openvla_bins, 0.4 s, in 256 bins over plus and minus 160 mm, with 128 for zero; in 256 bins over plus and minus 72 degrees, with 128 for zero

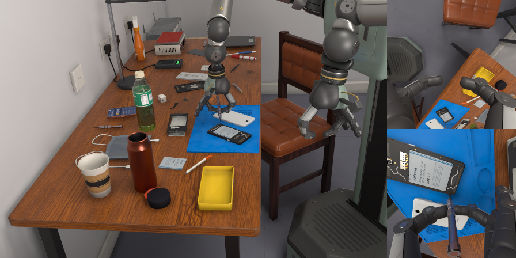R 95 -61 1527, 9 84 53, -94 -11 33, 5, tips 0 -13 129, 23 81 144, 0 10 130, -23 81 144. L 310 21 1030, -9 90 42, -92 9 -38, 26, tips 0 23 129, 23 -102 129, 0 -21 131, -23 -102 129. Base. Camera 770, -8 -87 -49

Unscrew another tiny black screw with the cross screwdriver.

127 125 127 128 126 127 0 128 128 128 128 128 128 128 128 128 128 128 128 128 128 128 128 128 128 54 128 128 128 128 128 128 128 128 128 128 128 128 128 128 128
